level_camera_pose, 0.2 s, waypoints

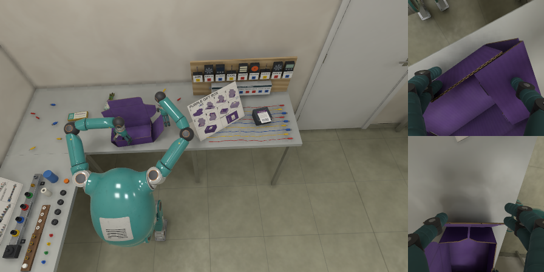R -323 1479 1123, 2 100 -2, 23 -3 -97, 86, tips 0 -52 146, 12 51 147, -12 51 147. L -649 1563 1023, -20 97 10, -86 -23 45, 105, tips 0 62 145, 12 -59 147, -12 -60 147. Base. Camera 1646, -3 83 55, 100 4 0
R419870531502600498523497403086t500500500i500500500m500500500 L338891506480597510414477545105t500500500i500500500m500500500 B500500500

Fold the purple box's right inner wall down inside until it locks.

R420877531500600496523496403086 L337895506485599506412483545090t500477502i500499499m500505501
